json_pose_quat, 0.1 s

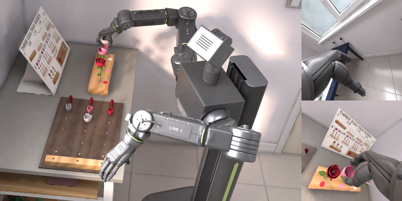R 335 -570 250, 0 1 -100, 74 -67 0, 30, tips 13 17 104, 20 58 105, 5 59 105, -8 35 49, -18 34 44. L 484 272 352, 0 0 -100, -94 -34 0, 81, tips 13 10 103, 18 -89 104, 3 -90 105, -11 -90 102, -24 -88 86. Base. Camera 726 1116 1402, -28 -71 -65, -95 29 10
{"right": {"position": [0.335, -0.570, 0.250], "rotation": [0.004, -0.914, -0.406, -0.004], "gripper": 0.030, "thumb": [0.013, 0.017, 0.104], "index": [0.020, 0.058, 0.105], "middle": [0.005, 0.059, 0.105], "ring": [-0.008, 0.035, 0.049], "little": [-0.018, 0.034, 0.044]}, "left": {"position": [0.484, 0.272, 0.352], "rotation": [0.001, 0.818, -0.575, -0.001], "gripper": 0.081, "thumb": [0.013, 0.010, 0.103], "index": [0.018, -0.089, 0.104], "middle": [0.003, -0.090, 0.105], "ring": [-0.011, -0.090, 0.102], "little": [-0.024, -0.088, 0.086]}, "base": [0.000, 0.000, 0.000]}

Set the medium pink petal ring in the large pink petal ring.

{"right": {"position": [0.330, -0.616, 0.249], "rotation": [0.002, -0.951, -0.308, 0.000], "gripper": 0.015, "thumb": [0.014, 0.025, 0.103], "index": [0.019, 0.055, 0.105], "middle": [0.005, 0.055, 0.104]}}
